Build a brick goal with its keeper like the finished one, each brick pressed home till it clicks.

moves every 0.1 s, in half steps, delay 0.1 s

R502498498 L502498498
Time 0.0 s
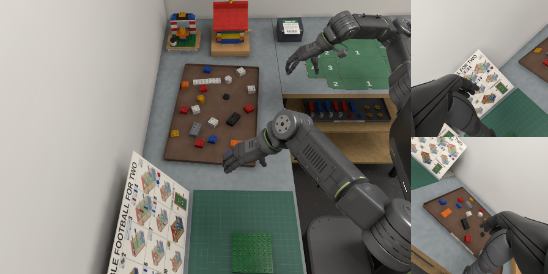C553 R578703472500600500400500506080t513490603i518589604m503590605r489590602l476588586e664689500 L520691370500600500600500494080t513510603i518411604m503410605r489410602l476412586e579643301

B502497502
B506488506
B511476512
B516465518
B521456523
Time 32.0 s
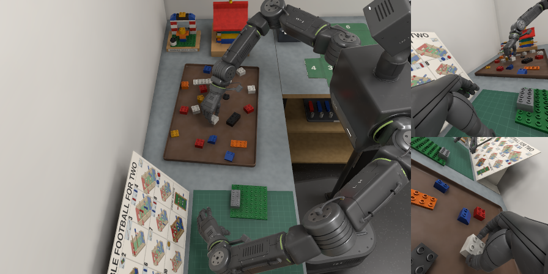C553 R498760468500600500438500421016t513518604i514557606m505537560r491534554l482533549e559683535 L500757358520581555566530431080t513510603i518411604m503410605r489410602l476412586e565688323

R522470381500532500500t503532488i504470486m500500497r500500498l501500498
R522470375498536500500r500500498l500500498
R520470375498536500500t505531488m500500497r500500498
R520472375498536500500r500500498l500500498e435510418
R520474375498536500500e433508404
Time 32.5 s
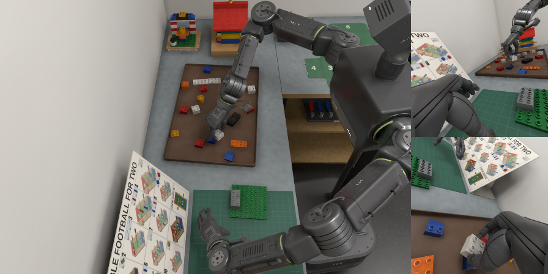C553 R503754441500600500420501439015t512519604i514557605m505537556r492534551l482533546e547684521 L500757358520581555566530431080t513510603i518411604m503410605r489410602l476412586e565688323

R522478375498538500500m500500498r500500498l500501498e434506391
R522482375498538502500
R524486374498536502500
R524492374500536500500m500501498r500501498l500501498e458514360
R524496374500536500500e467490345
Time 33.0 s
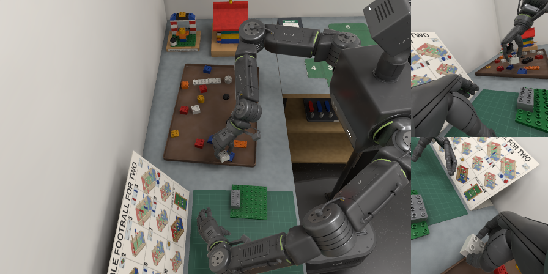C553 R507750413500600500407500464015t513519604i514557605m505537554r492534549l482534544e534686495 L500757358520581555566530431080t513510603i518411604m503410605r489410602l476412586e565688322

R524500374500536500500e481470336
R525502376500536500500e497470333
R523502377498536502500r500501499e513486338
R523506377498536502500e525526349 Le498506502
R522516383498534502500
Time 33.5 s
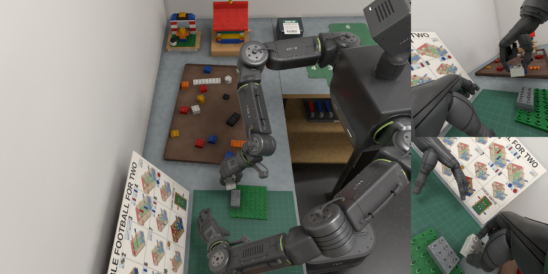C553 R512751387500600500401500489015t513519604i514557605m505538553r492536547l482535543e533681466 L500757358520581555566530431080t513510603i518411604m503410605r489410602l476412586e565688323

R519542408498532500500
R514566440498528500500
R506570470498518500500
R502558491
R502536502
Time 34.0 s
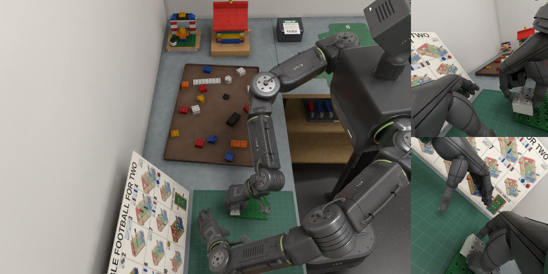C553 R515762371501600500401501510015t513519604i514557605m505538553r492536547l482535543e541693442 L500757358520581555566530431080t513510603i518411604m503410605r489410602l476412586e565688322

hold
Rt505531488
hold
hold
hold
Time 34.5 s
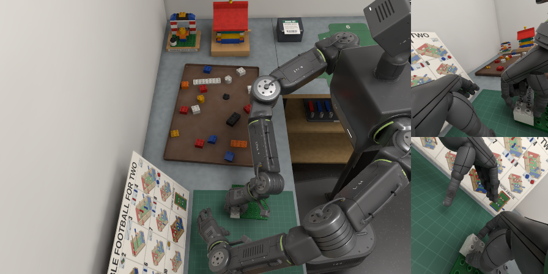C553 R515765371500600499401500510015t515519605i514556605m505538553r492536547l482535543e542696441 L500757358520581555566530431080t513510603i518411604m503410605r489410602l476412586e565688322

hold
R499498506
hold
hold
hold
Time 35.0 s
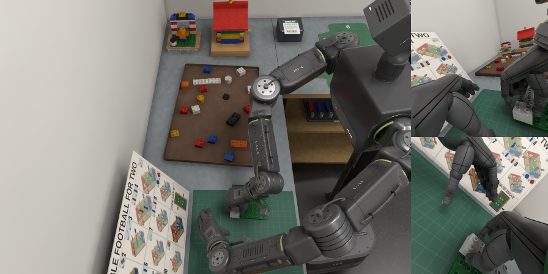C553 R514765371500600499401500510015t515519605i514556605m505538553r492536547l482535543e541696441 L500757358520581555566530431080t513510603i518411604m503410605r489410602l476412586e565688322

hold
R502502508502498500500e499512506
R502504512504494499500e498514509
R502506512e498514511
R504506507
R503506503
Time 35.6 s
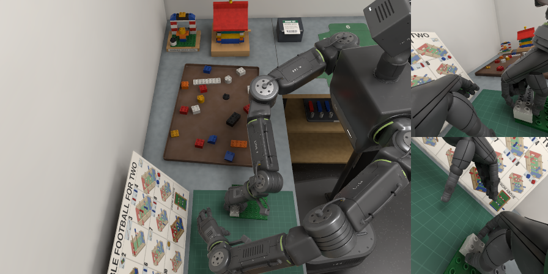C553 R514766373501600501400501508015t515519605i514556605m505538553r492536547l482535543e541698443 L500757358520581555566530431080t513510603i518411604m503410605r489410602l476412586e565688322

hold
hold
hold
R500508502
R500516502e506520499
R500520502e506526501
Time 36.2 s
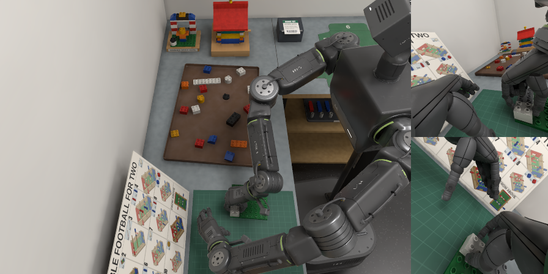C553 R514767372501600501400500507015t515519605i514556605m505538553r492536547l482535543e541699443 L500757358520581555566530431080t513510603i518411604m503410605r489410602l476412586e565688323

R501522504t501531488e506526501
R501518504
hold
hold
R501508504t501524492i503477491
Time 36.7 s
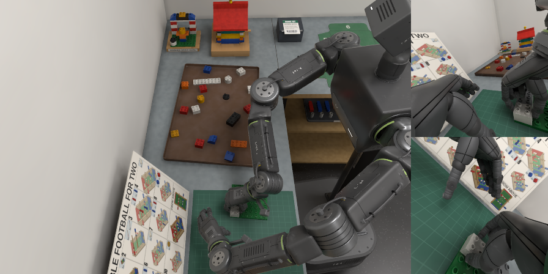C553 R514768372500600501400500508015t515519604i514556605m505538553r492536547l482535543e542701443 L500757358520581555566530431080t513510603i518411604m503410605r489410602l476412586e565688323

R503498503t500509498i501492498e499492494
R503494503t500499500i500501500e497484497
R501486504t500499500i500501500e497480495
R500458510500506500500t500499500i500501500e492446493
R497430523500516500500t500499500i500502500e489412498
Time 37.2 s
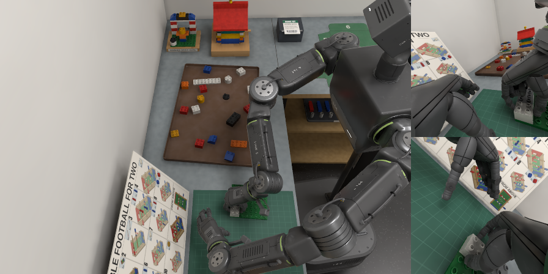C553 R514765373501600501400501508019t515516604i513559605m505538553r492536547l482535543e541697443 L500757358520581555566530431080t513510603i518411604m503410605r489410602l476412586e565688322

R487426556500526500500t500495500i500505500m500500501r500499501l500500501e481398518
R476442589500532500500t499490500i500511500m500499505r500498503l501498502e480404541
R467464615500536500500t499492500m500500505r500499505l501498504e478424560
R466478628500538500500t498496500m500500505l500499503e479444572
R464484630500540500500m500500505r500500502l500500502e484446571
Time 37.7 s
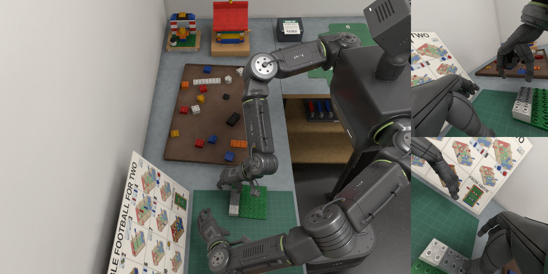C553 R509754391500600500405500531033t514508605i513569605m505537558r492534551l482533546e536677453 L500757358520581555566530431080t513510603i518411604m503410605r489410602l476412586e565688322

R466488630502538500500i499501500r500500502l500501503e493438563
R464488630502538500500e498440558
R465490632502540500500m500500501r500500502l500500502e497456564
R465494632500540500500m500500501r500500502e495476575
R465498632500540500500e496488577
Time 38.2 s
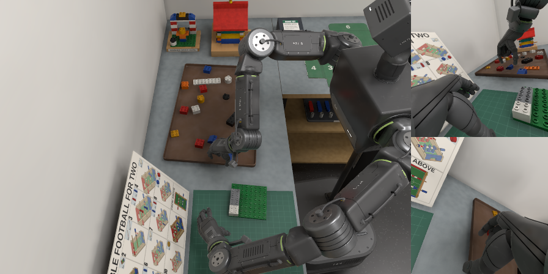C553 R501752417500600500416500555033t513508605i512570605m505537562r492534554l482533549e535667464 L500757358520581555566530431080t513510603i518411604m503410605r489410602l476412586e565688322

R464504630500538500500l500500501e500486569
R464504630502538500500e504484558
R466508628502538500500r500499501e504492558
R466510628502538500500e503504561
R466514628500538500500e503512563
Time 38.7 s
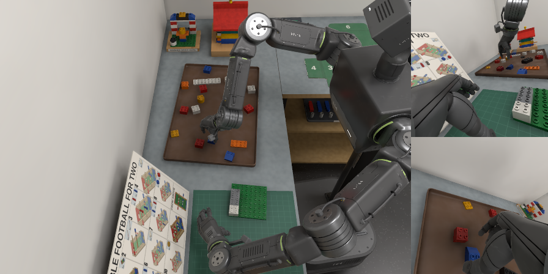C553 R492753448500600500438500579033t513508605i512570605m505537562r492534556l482533550e535664483 L500757358520581555566530431080t513510603i518411604m503410605r489410602l476412586e565688322

R466518628500538500500e505518560
R466518628500538500500e505528562
R465518626500536502500l501499500e507532560
R468516619500534502500
R472516610502530502500
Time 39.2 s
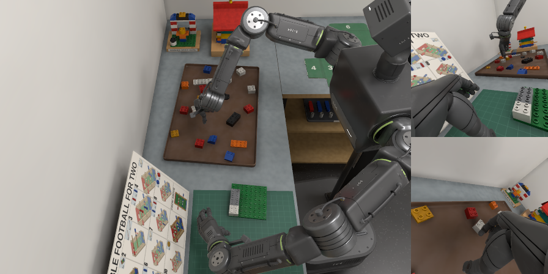C553 R484758476500600499463501593033t513508605i512570605m505537562r492533556l482533550e537669497 L500757358520581555566530431080t513510603i518411604m503410605r489410602l476412586e565688322

R478512589502520500500
R483508565
R491504537
hold
R501498504500500502500
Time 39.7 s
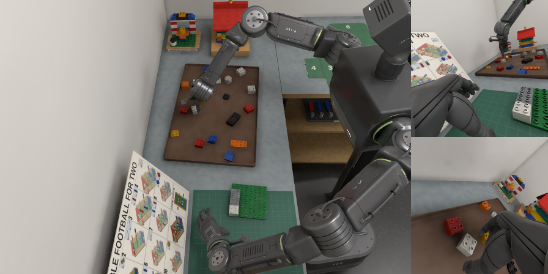C553 R480760489501600500471500596033t513508605i512570605m505537562r492533556l482532550e538672503 L500757358520581555566530431080t513510603i518411604m503410605r489410602l476412586e566688322

R502498500
hold
R502502502t500503500i500497500
R498516511t500505500i500495500
R494534522
R494544522t500504500i500495500e495546503
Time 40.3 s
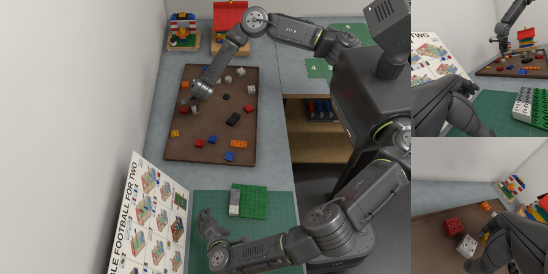C553 R480762491500600500471500596027t513511605i512566605m505537562r492533556l482532550e538674503 L500757358520581555566530431080t513510603i518411604m503410605r489410602l476412586e565688322

R497542515t500504500i500495500
R500528508t500504500i500495500
Rt500504500i500494500
Rt500504500i500495500
R504494499t500504500i500494500
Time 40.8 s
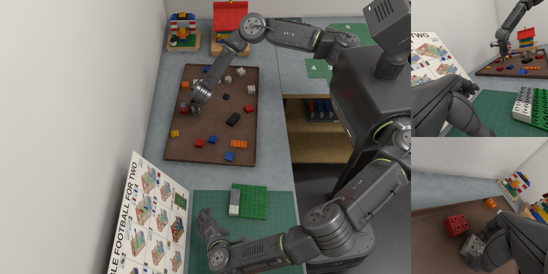C553 R479768493500600500471500596019t513516605i513559606m505537562r492533556l482532550e537679504 L500757358520581555566530431080t513510603i518411604m503410605r489410602l476412586e565688322

R504470499t499500500i500498500
R505448495t501511498i502488497m500500499r500501499l500500499
R517448464500490500500t502523493i504478492m500500497r500500498l500500498
R532466428500480500500t503532488i505471487r500500497e499470486
R542480399500468500500m500500497l501500498e491474469
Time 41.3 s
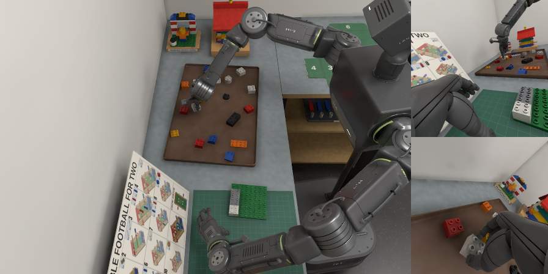C553 R481760487500600500466500594015t513519604i514557605m505537560r492533554l482533548e538674505 L500757358520581555566530431080t513510603i518411604m503410605r489410602l476412586e565688322

R546486388500462500500i504470487m500500497r500500498l501500498e490476461
R548486381500456500500t504530489r500500498e490470453
R550488381500456500500m500500497r500500498l500500498e488474445
R551490383500456498500e488482443
R549492383500456498500m500500498r500500498l500500498e489486441
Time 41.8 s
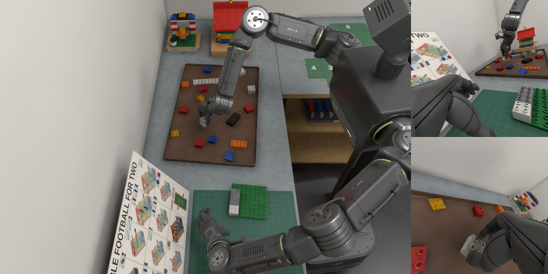C553 R492758461499600500439499579015t513519604i512557605m505537556r492533551l483533546e536667494 L500757358520581555566530431080t513510603i518411604m503410605r489410602l476412586e565688322

R549496383498456498500m500500498r500500498e489494441
R549498383498456500500e490496435
R549502383498456500500e491500430
R549506383500454500500m500501498r499501499l500501499e492510432
R549510383500454498500e493522436
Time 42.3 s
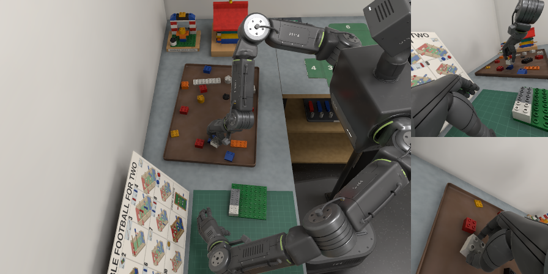C553 R501758437500600500417500556015t513519604i512557605m505537554r492533549l483533544e534666483 L500757358520581555566530431080t513510603i518411604m503410605r489410602l476412586e565688322

R549510383500456498500e494526436
R549512383498456500500e499522429
R549512385498456500500r500501499l500501499e503520426
R547516392498460500500e505520429
R541516403498464500500
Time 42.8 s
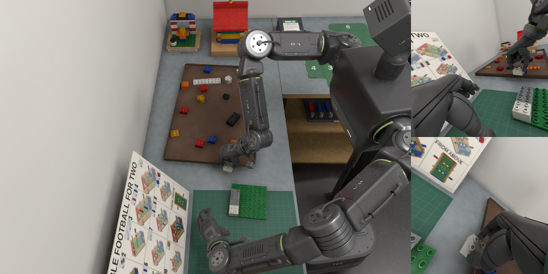C553 R513761409500600500403500522016t513519604i512557605m505538552r491535548l482534543e534671464 L500757358520581555566530431080t513510603i518411604m503410605r489410602l476412586e565688322

R532522428498476500500e504538452
R521524455e499546478
R510518479e498540490
hold
hold
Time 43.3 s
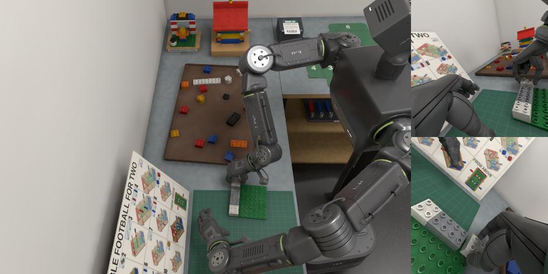C553 R517765398500600500401500512016t513519604i512557605m505538552r492535548l482535543e535678458 L500757358520581555566530431080t513510603i518411604m503410605r489410602l476412586e565688322

R502498502
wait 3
R502502500
R501504496t502530488r500501499l500501500e498518502
R501506494
R500506498500500502500
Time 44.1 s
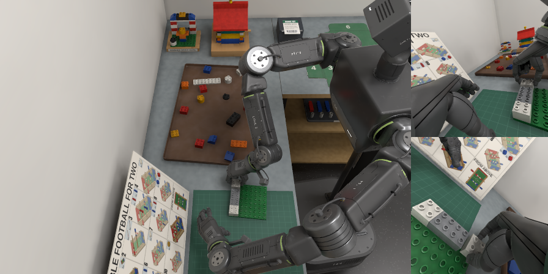C553 R517766397500600500401500512015t513519604i512557605m505538552r492535547l482535543e534680458 L500757358520581555566530431080t513510603i518411604m503410605r489410602l476412586e565688322

R500504500
R502504502
hold
hold
R502510502
R502516502
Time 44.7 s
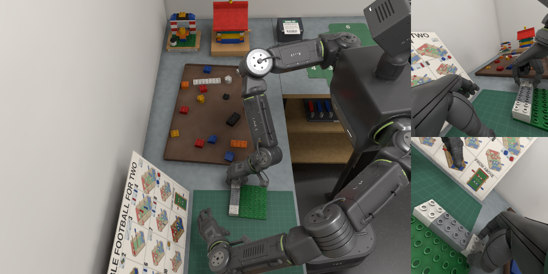C553 R517766397499600500401499512015t512519604i512557605m505538552r492536547l482535543e534681457 L500757358520581555566530431080t513510603i518411604m503410605r489410602l476412586e565688322

R502522502
R502524502e498528502
R502524500
hold
hold
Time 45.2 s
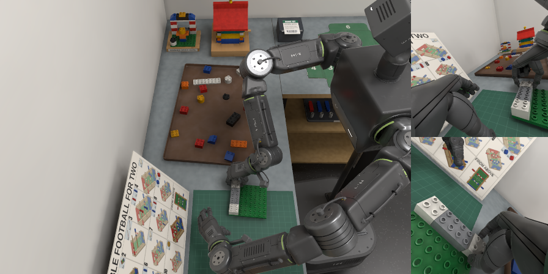C553 R517767397499600500401499512015t511520603i512557605m505538552r492536547l482535543e534683458 L500757358520581555566530431080t513510603i518411604m503410605r489410602l476412586e565689323

hold
R502508502
R502498502
R502498502
hold
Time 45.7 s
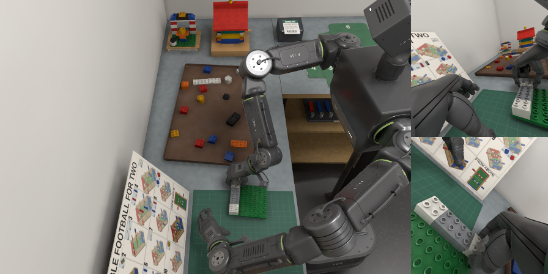C553 R517767397499600500401499512015t511519603i512557605m505538552r492536547l482535543e534683458 L500757358520581555566530431080t513510603i518411604m503410605r489410602l476412586e565689323

hold
hold
hold
Rt505535486i507466483
R502504502t507542479i509459475
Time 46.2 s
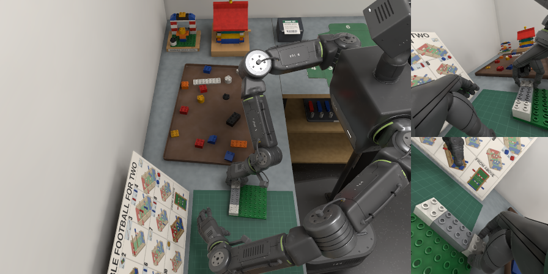C553 R517767397499600500401499512015t511519604i512557605m505538552r492536547l482535543e534683458 L500757358520581555566530431080t513510603i518411604m503410605r489410602l476412586e566688322

R502512502t507543478i509459474r500501500
R504518501t507543477i509458473
R504524501
R504528501
R502528502
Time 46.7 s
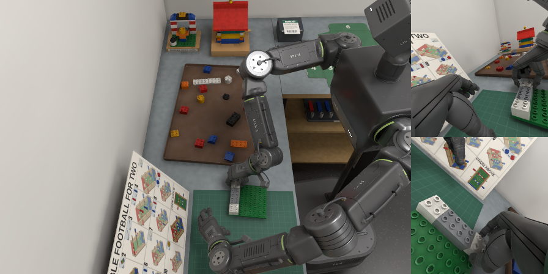C553 R517768397498600500401498512013t510523603i512560604m505538552r492536547l482535543e534684458 L500757358520581555566530431080t513510603i518411604m503410605r489410602l476412586e565689322

hold
Rt508538480
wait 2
R497510503t507535483i508458479
R495498503t506532486i507460482
R495498503t506530487i507462483
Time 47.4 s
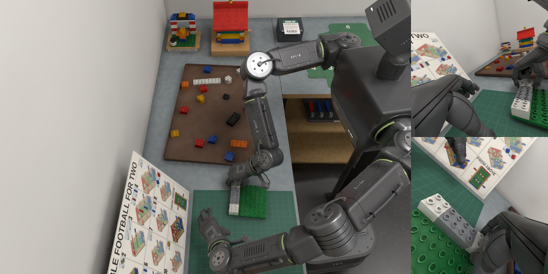C553 R518768397498600500401498512013t510524602i512561604m505538552r492536547l482535543e534685458 L500757358520581555566530431080t513510603i518411604m503410605r489410602l476412586e565689323

Rt506530488i506464485
Rt506531488i506467486
Rt506531488i505469487
Rt506531488
R502498502t506530488i505470487
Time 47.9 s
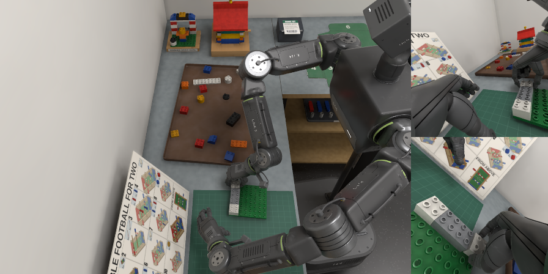C553 R517768397499600500401499512015t510520604i513558605m505538552r492536547l482535543e534684458 L500757358520581555566530431080t513510603i518411604m503410605r489410602l476412586e566688322

hold
hold
hold
Rt504527490i503474490
R502502502t502512497i501488497
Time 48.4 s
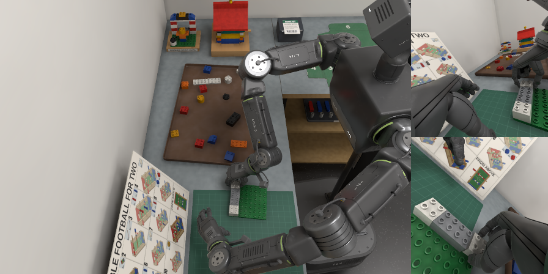C553 R517768397499600500401499512015t511520604i514558605m505538552r492536547l482535543e534684458 L500757358520581555566530431080t513510603i518411604m503410605r489410602l476412586e566688322

R502504502t500499500i499500500
R502506502i499501500
Rt500498500i500501500
Rt500498500i500501500
Rt500495500i500504500
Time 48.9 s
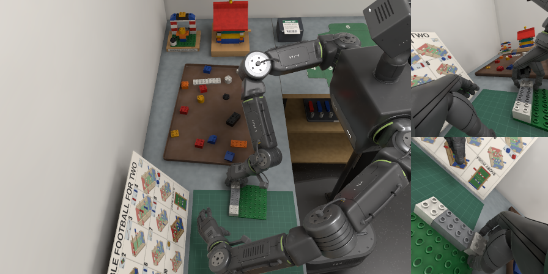C553 R517768397499600500401499512019t511518604i514561605m505538552r492536547l482535543e534684458 L500757358520581555566530431080t513510603i518411604m503410605r489410602l476412586e566688322

Rt501494500i500505500m500499504r500500503l500500502
Rt502494501m500499505r500498505l500498504
Ri499501500m500500505r500497504l501498505
R502498502t502497501i499499500m500500505r500498504l500499503
R502492502t502498501m500500505r500499504
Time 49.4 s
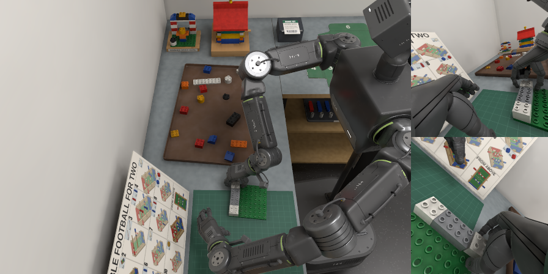C553 R517768397499600500401499512025t512513604i513565605m505537558r492534552l482534547e534684458 L500757358520581555566530431080t513510603i518411604m503410605r489410602l476412586e566688322

R500484502t502499501r500501503l500500501
R498466502t500502500r500500502l500500501
R497450503m500500501l501499502e501462504
R483456506e501460506
R465478509t500501500e500480508
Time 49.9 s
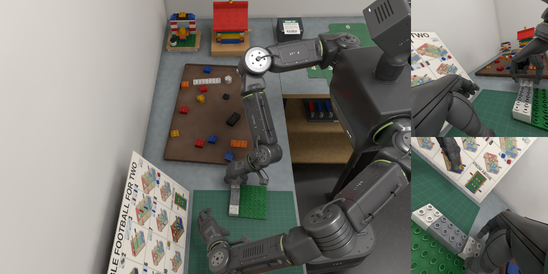C553 R516761397499600500401499512024t513514605i513564605m505537562r492534555l482533549e534679459 L500757358520581555566530431080t513510603i518411604m503410605r489410602l476412586e566688322

R465500509e498500511
R477512507e498512502
R493518504e500512498
R501524504
R505528503
